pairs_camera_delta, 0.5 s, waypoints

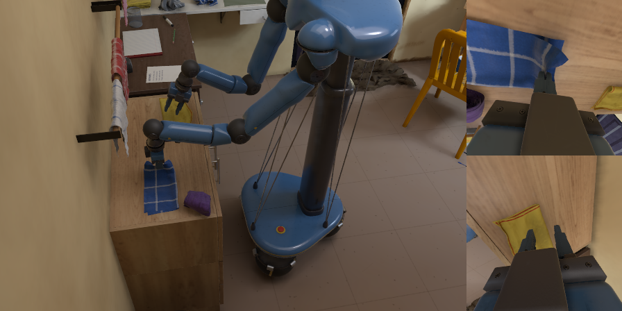R -271 -203 1914, -42 69 59, -90 -25 -35, 40. L -299 39 1756, -3 61 79, -17 -79 59, 2. Base. Camera 2124, 1 -71 -71

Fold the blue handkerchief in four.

R: position x=+0 y=+0 z=+0 | L: position x=-3 y=+4 z=+27 rotation rx=-6.3 ry=+0.6 rz=-0.7 grip=-2 | base forward=+0 left=+0 turn_left=+0.0
